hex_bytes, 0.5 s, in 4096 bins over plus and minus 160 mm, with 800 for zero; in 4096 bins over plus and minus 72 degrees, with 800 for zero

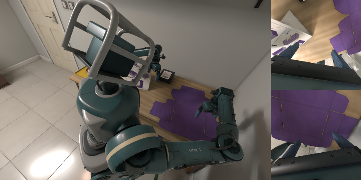R 460 645 422, 0 100 1, 100 0 1, 110. L 149 583 745, 0 100 0, 38 0 -92, 110. Base. Camera 776, 2 71 71, 100 -3 0

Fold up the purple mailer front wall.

7E18CF9787FE7F280F00080EC0595C7F9818872653800800800
